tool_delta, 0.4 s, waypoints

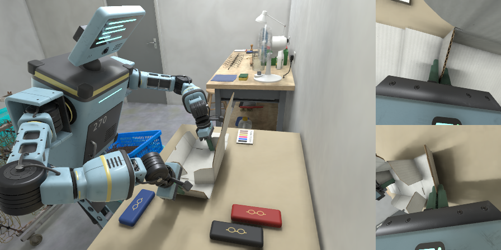R -71 578 636, 30 84 45, -27 53 -81, 2. L 67 616 960, 25 97 -7, -29 0 -96, 2. Base. Camera 1452, -4 45 89, 100 8 0

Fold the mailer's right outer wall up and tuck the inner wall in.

R506460478467500496498 L492499521500498500498 B500500500
